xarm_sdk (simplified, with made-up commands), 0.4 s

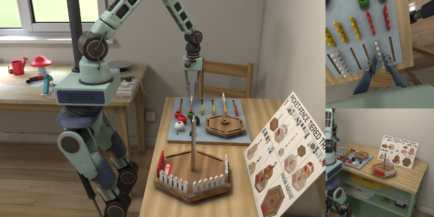R 444 251 80, -1 0 -100, -100 2 1, 24. Base. Camera 446 -1336 701, -9 91 -41, 100 9 -2
arm.set_servo_cartesian([443.6, 250.8, 79.9, 179.7, 0.1, -91.2])
arm.set_gripper_position(149)
base.move(0.0, 0.0, 0.0)

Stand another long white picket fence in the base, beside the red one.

arm.set_servo_cartesian([443.4, 252.9, 51.7, 179.8, 0.1, -91.1])
base.move(-0.2, 0.1, 0.0)
